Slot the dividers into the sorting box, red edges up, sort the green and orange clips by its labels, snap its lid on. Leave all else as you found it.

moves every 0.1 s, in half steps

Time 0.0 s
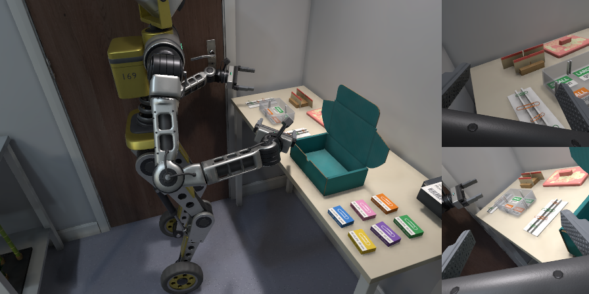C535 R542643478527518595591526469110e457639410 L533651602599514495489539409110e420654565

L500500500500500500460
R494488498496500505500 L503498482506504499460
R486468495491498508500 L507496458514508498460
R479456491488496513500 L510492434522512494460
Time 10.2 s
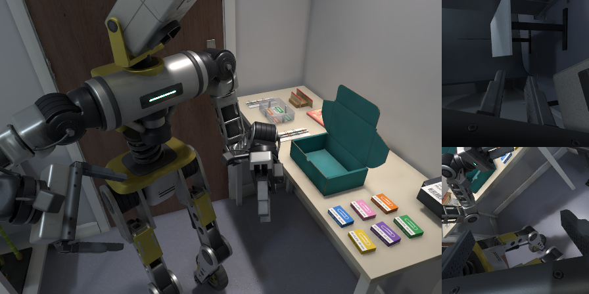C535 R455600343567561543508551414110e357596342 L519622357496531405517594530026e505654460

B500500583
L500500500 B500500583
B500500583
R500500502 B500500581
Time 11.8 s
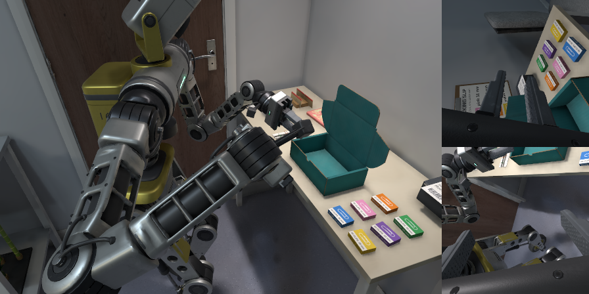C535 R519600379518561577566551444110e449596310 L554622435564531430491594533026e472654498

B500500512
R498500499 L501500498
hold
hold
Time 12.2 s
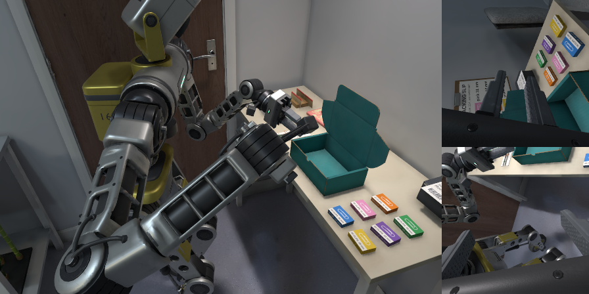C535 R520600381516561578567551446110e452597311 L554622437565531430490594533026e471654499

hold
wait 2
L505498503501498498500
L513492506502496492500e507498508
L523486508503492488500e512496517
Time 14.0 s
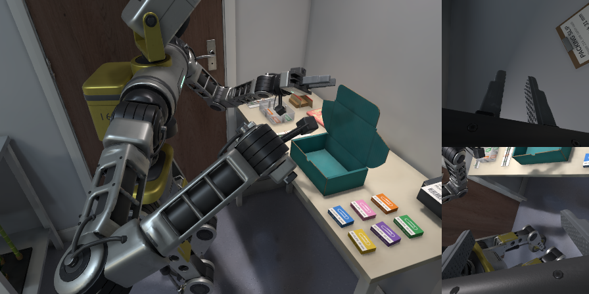C535 R520600381516561578567551446110e452597311 L570585444572466439569546556026e492637529

L453484472547526436500e524438564
L448518474555530442500e517434563
L449550486564534448500e509430561
L459584503574534459500e501428560
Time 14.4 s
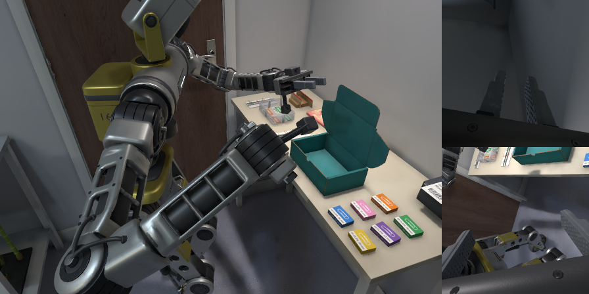C535 R520600381516561578567551446110e452597311 L560588439540472413589489544026e496623542

L471612530582530470500e496424557
L482632562587524478500e488424556
L496642599592518487500e481426551
L505640639594510497500e472430547
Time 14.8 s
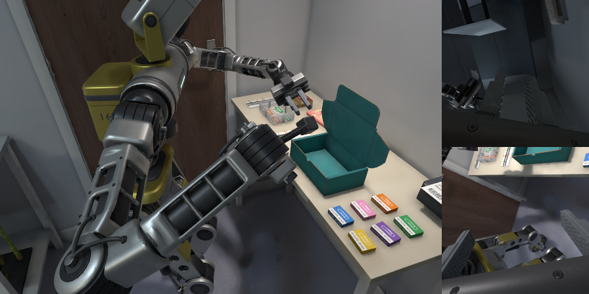C535 R520600381516561578567551446110e452597311 L556615452521527406589456508026e493607554

L508630673594500506500
L507612701592490511500
L499586722589482517500
L488558732583476521500
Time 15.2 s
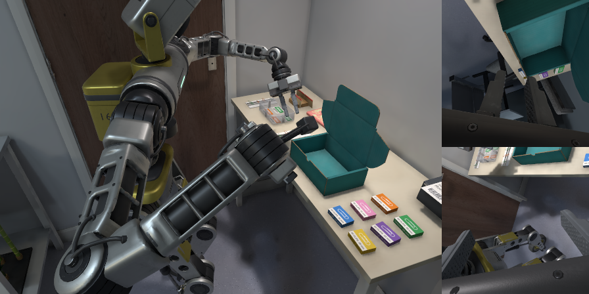C535 R520600381516561578567551446110e452597311 L557640494521582446593467485026e484594563

L475534731578470523500
L458514721571464524500e456460519
L446496704562462522500
L437480685556462521500
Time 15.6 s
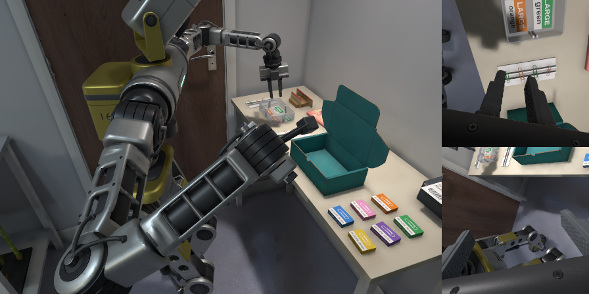C535 R520600381516561578567551446110e452597311 L548643543512599500599488499026e474585567

L433474661550464521500
L433470632543466517500
L435470607535470514500
L442472583527474513500
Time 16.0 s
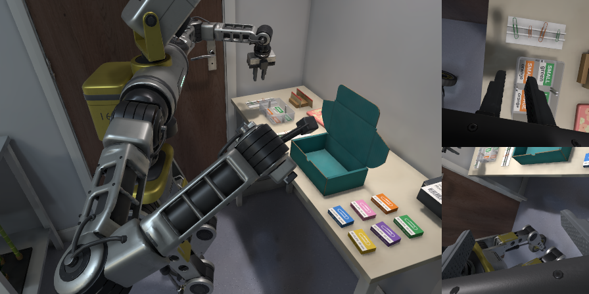C535 R520600381516561578567551446110e452597311 L533637574494594532597498523026e466582569

L454476562522478510500
L466482541516486508500
L478490523509492504500
L491496509
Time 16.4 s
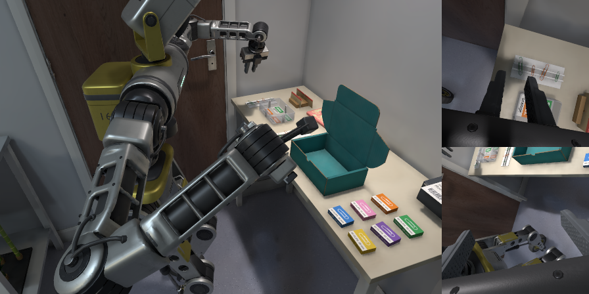C535 R520600381516561578567551446110e452597311 L525633584485589542594500534026e462581569

L499500502
hold
hold
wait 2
R500508500e500508500 L500508500e502508501
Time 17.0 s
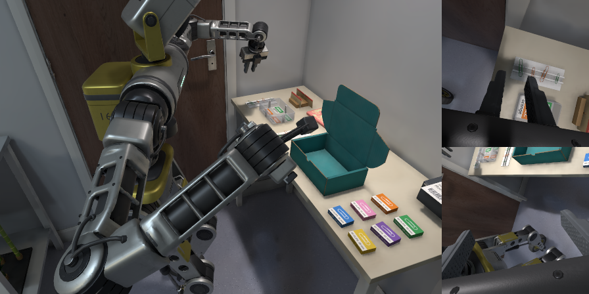C535 R520600381516561577567551446110e452597311 L525633584484589543594500534026e462581569

R500524500e500524500 L500524500e502524501
R500538500e500538500 L500538500e502538501
R500544500e500544500 L500546500e502544501
R500544500e500544500 L500544500e500544500
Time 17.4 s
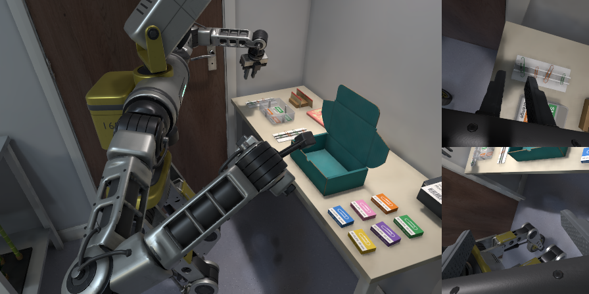C535 R520609381516561578567551446110e451604311 L525642584484589543594500534026e462588569

R500534500e500536500 L500532500e500538500
R500516500 L500516500e500522500
L500504500
hold
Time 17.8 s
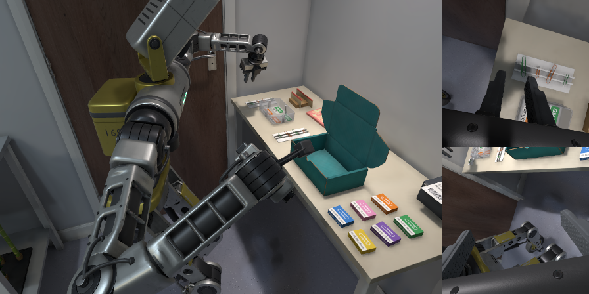C535 R520612381516561578567551446110e452609311 L525645584484589543594500534026e462593569

hold
hold
B502500499
B511500498
B525500495
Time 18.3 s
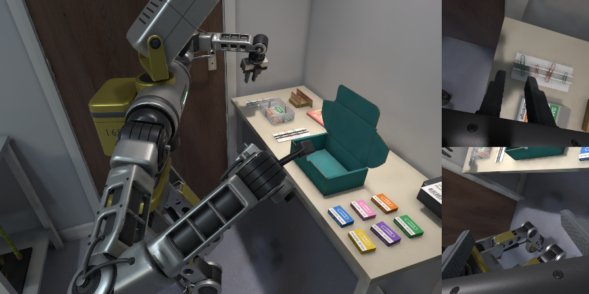C535 R521612381517561577567551446110e453609311 L527645584485589543594500534026e464593569

B540500492
B551499489
B557499488
B559499487
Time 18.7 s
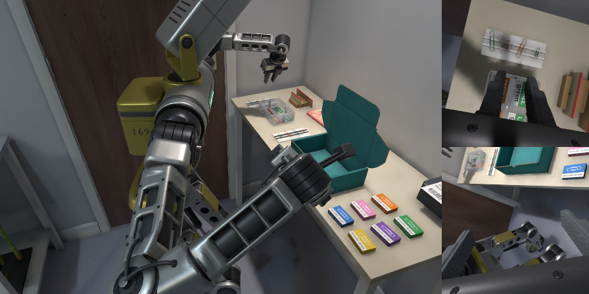C535 R540612377519561577565551444110e469609309 L552645580486589543595500531026e489593567

B557500488
B550500489
B540500492
B527499494
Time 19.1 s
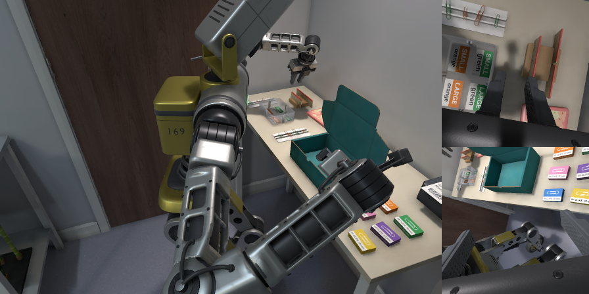C535 R560612373521561576563551442110e487609308 L579645575487589543596500528026e515593565

B512500497
hold
hold
hold
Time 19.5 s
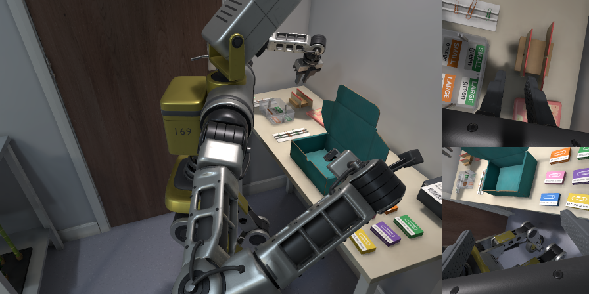C535 R563612373522561576563551441110e490609307 L582645575488589543596500528026e519593564

hold
hold
hold
L515522516502500501500
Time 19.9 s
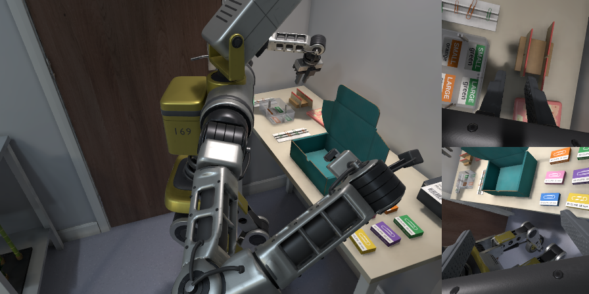C535 R563612372522561576563551441110e490609307 L583645575488589544596500528026e519593564

L532544534504498501500
L543558544504498501500
L544562547504498501500
L543562544506498500500
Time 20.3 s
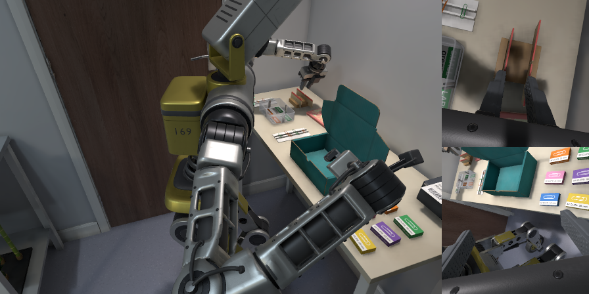C535 R563612372522561576563551441110e490609307 L592658585485588546596501530026e527597562

L538562540
L524554526
L511546511502500501500
L504540501
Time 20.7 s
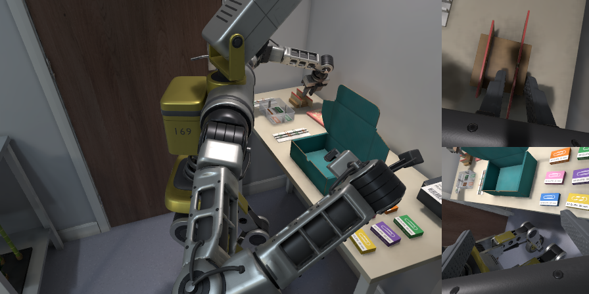C535 R563612373522561576563551441110e490609307 L596669589485587547595501530026e535603559

L502534501
L500520500
hold
hold
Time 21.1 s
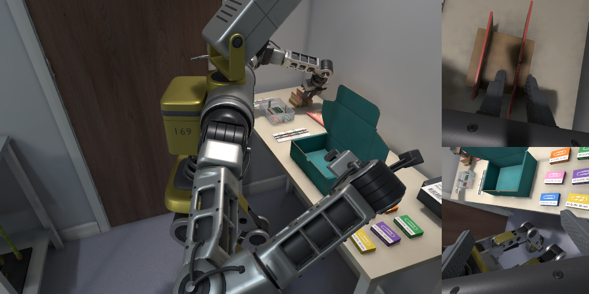C535 R563612373522561576563551441110e490609307 L596673589485587548595500530026e536604558

L500498500501500498474
hold
hold
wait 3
L498496499
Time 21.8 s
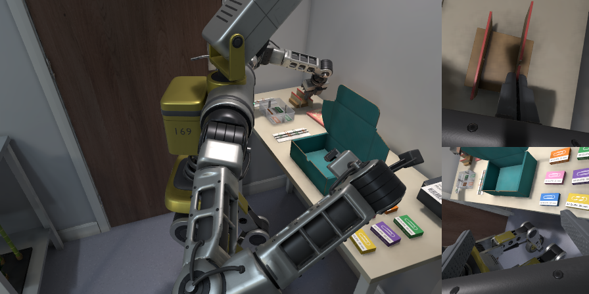C535 R563612373522561576563551441110e490609307 L597673589486587548595499530001e535604559

L498480499
L498460499
L496438499
L491426495
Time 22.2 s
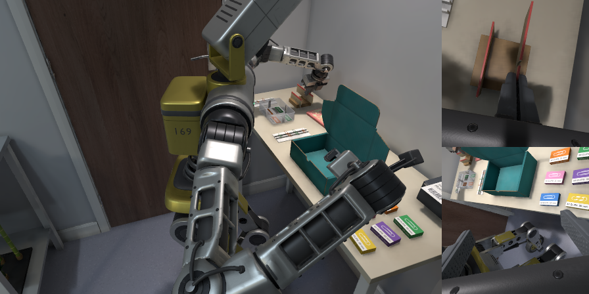C535 R563612373522561576563551441110e490609307 L596665589486587548595499530001e534602560

L469438475
L442460455
L423482443
L417496437
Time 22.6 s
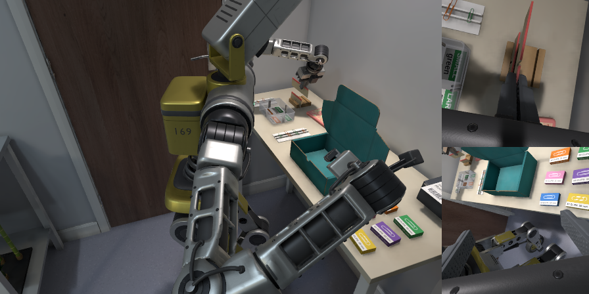C535 R563612373522561576563551441110e490609307 L585655581486586548596499530001e523595563

L414502433
L414504433
L413504435
L419504437e455482500
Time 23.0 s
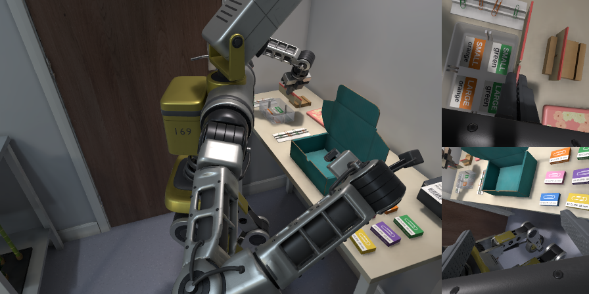C535 R563612373522561576563551441110e490609307 L567655567486586548596499529001e510588565

L437516453497498501500
L462528471497498501500
L482522487
hold
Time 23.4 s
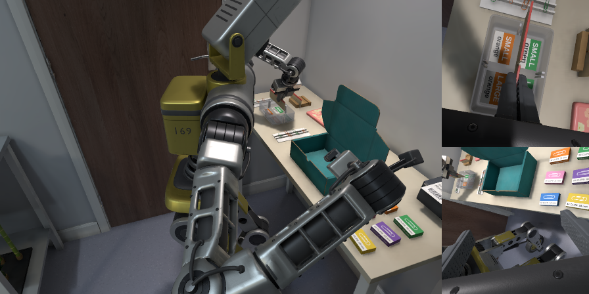C535 R563612373522561576563551441110e490609307 L558659560485587548595500530001e505587565

hold
hold
L502508501
L502516501
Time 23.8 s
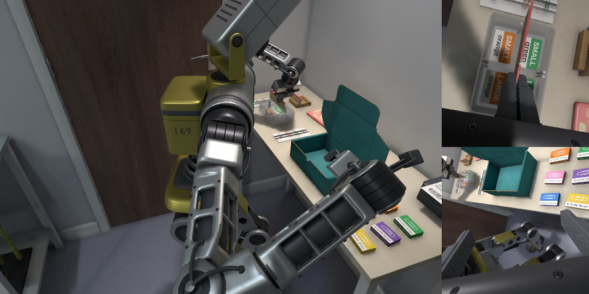C535 R563612372522561576563551441110e490609307 L558660559485587547595500530001e506587565

L500520500
L500520500
L500522500
L500526500
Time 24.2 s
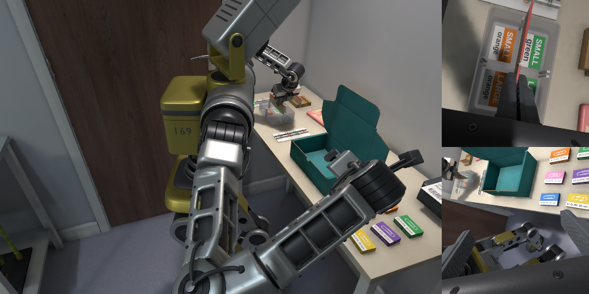C535 R563612372522561576563551441110e490609307 L558665559485587547595500530001e508588565

L500532500
L500534500
L500534500
L500532500
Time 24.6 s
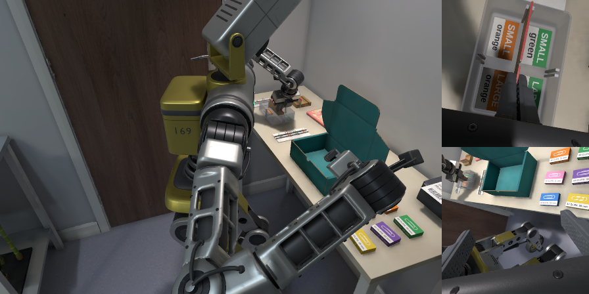C535 R563612372522561576563551441110e490609307 L558672560485587547595500530001e511590565

L500520500
hold
hold
hold
L500504500500500500515
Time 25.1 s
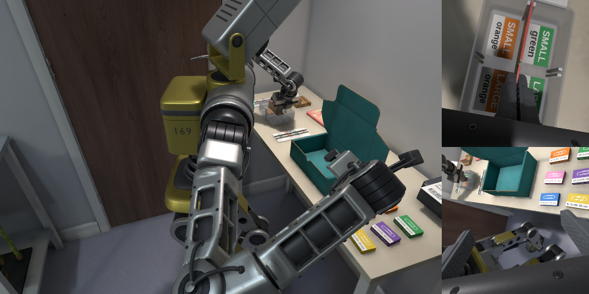C535 R563612372522561576563551441110e490609307 L558673560485587548595500530001e512590565

hold
hold
hold
L500486500
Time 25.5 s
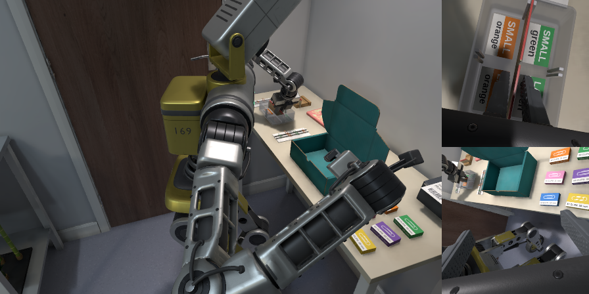C535 R563612373522561576563551441110e490609307 L558674560485587548595500530016e512590565

L500460500
L505442508
L517436523
L533440542
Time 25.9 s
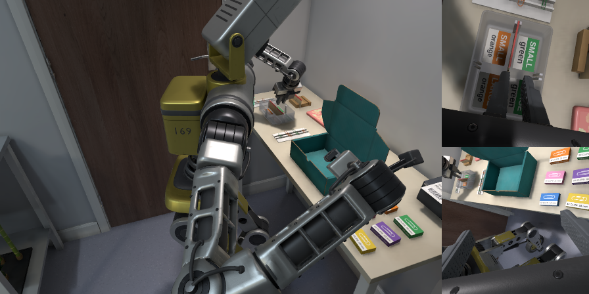C535 R563612372522561576563551441110e490609307 L560661563485587548595500530016e508587565

L545448562
L554460574500500500510
L560472580
L561486583
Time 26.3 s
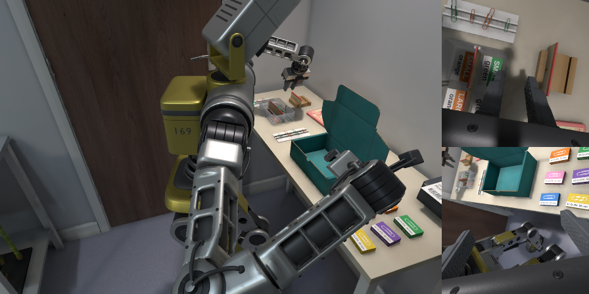C535 R563612372522561576563551441110e490609307 L572654579485587547595500530026e510589565

L561500583
L556508572502502501500
L545512557
L528508538
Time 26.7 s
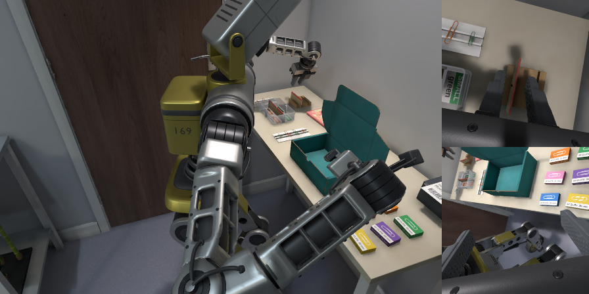C535 R563612373522561576563551441110e490609307 L583655594485587547595501530026e520593564

L511504517
hold
hold
hold
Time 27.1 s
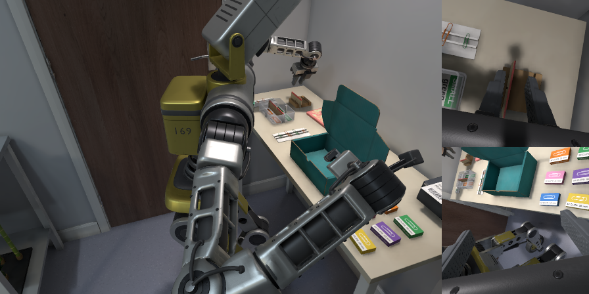C535 R563612373522561576563551441110e490609307 L583655595485587548595500530026e521594564

L496522511
L494544521
L494552521
L494550515
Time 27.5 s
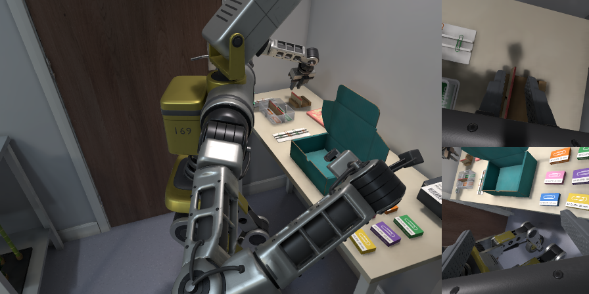C535 R563612373522561576563551441110e490609307 L582664598485586548595500530026e522595564

L497542507
L499534502
L499530502
L500526500
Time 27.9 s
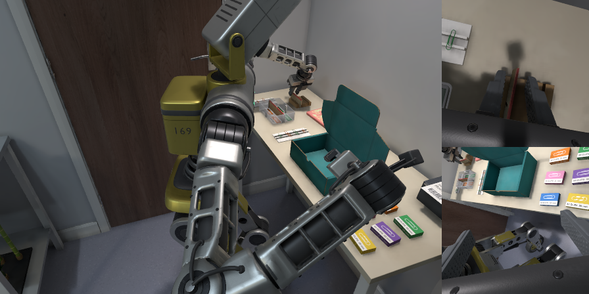C535 R563612373522561576563551441110e490609307 L582672599485586548595500530026e524597563

L500516500
hold
hold
L500498500500498500474
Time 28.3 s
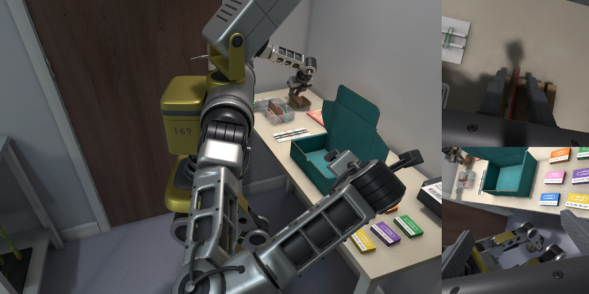C535 R563612373522561576563551441110e490609307 L582673599485586548595500530026e524598563

hold
L501500498
hold
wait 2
L503498499
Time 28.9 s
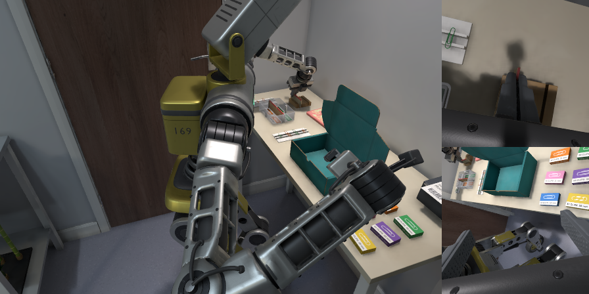C535 R563612373522561576563551441110e490609307 L581673599484586548595501530001e524598563

L504480500
L503458499
L503434499501504498500
L498424495501510498500
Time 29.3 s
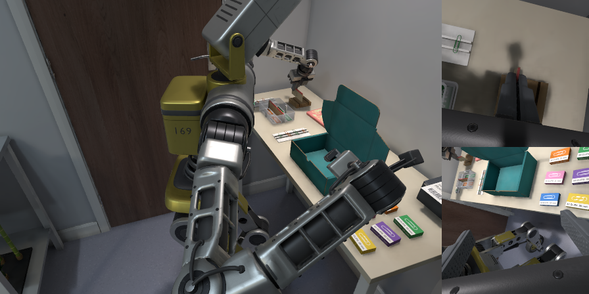C535 R563612373522561576563551441110e490609307 L582662599486586548596500528001e522596563

L492440488500520500500
L488466481500532500500
L487486478500538500500e451476505
L486496475500538500500e454480502
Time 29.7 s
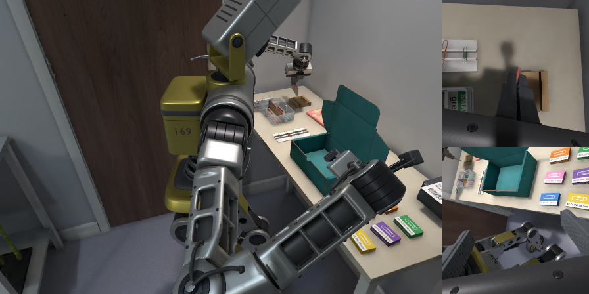C535 R563612373522561576563551441110e490609307 L579656594498586550600500504001e512590565

L486498475498538499500e455480500
L484500475499538502500
L486502474500538500500
L486502474498538499500
